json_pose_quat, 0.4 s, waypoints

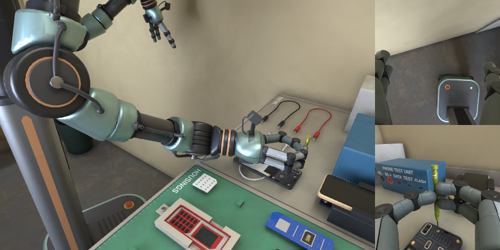R 369 -511 80, 73 -69 -1, -69 -73 2, 0, tips 0 -10 130, 12 6 131, -12 6 131. L 440 242 160, 37 0 -93, 0 -100 0, 126, tips 0 75 145, 12 -74 147, -12 -74 147. Base. Camera -73 -733 398, 47 72 -51, 84 -54 0
{"right": {"position": [0.369, -0.511, 0.080], "rotation": [0.266, 0.664, -0.258, 0.650], "gripper": 0.000, "thumb": [0.000, -0.010, 0.130], "index": [0.012, 0.006, 0.131], "middle": [-0.012, 0.006, 0.131]}, "left": {"position": [0.440, 0.242, 0.160], "rotation": [0.001, -0.982, 0.000, -0.189], "gripper": 0.126, "thumb": [0.000, 0.075, 0.145], "index": [0.012, -0.074, 0.147], "middle": [-0.012, -0.074, 0.147]}, "base": [0.000, 0.000, 0.000]}

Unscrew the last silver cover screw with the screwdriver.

{"right": {"position": [0.369, -0.511, 0.078], "rotation": [0.145, 0.701, -0.132, 0.685], "thumb": [0.000, 0.004, 0.125], "index": [0.012, -0.013, 0.115], "middle": [-0.012, -0.013, 0.111]}, "left": {"position": [0.440, 0.242, 0.161], "rotation": [0.002, -0.982, 0.000, -0.189]}}
